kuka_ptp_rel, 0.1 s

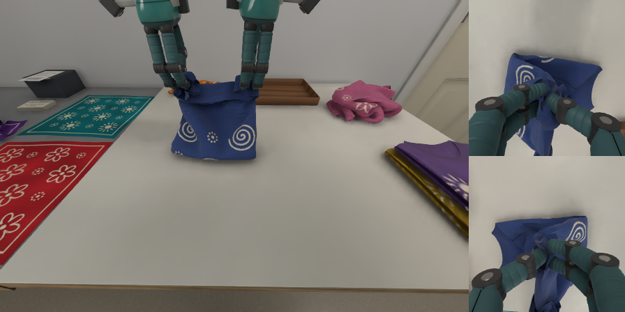R joints 95 35 -81 79 -89 78 64, 523 -30 944, 9 5 -99, -100 0 -9, 0, tips 0 -8 143, 12 8 145, -12 8 145. L joints 92 44 -81 81 -88 78 54, 536 105 939, 7 -4 -100, 100 -4 7, 0, tips 0 6 142, 12 -7 144, -12 -7 144. Torso joints 486. Base. Head 0 42. Camera 192 0 1050, 74 0 -67, 0 -100 0

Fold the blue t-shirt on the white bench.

R: PTP_REL {A1 -0.39, A2 -1.07, A3 -0.23, A4 -2.53, A5 -0.75, A6 -0.83, A7 -1.54}
L: PTP_REL {A1 -0.35, A2 -1.14, A3 -0.02, A4 -2.86, A5 -0.32, A6 -0.69, A7 -1.75}
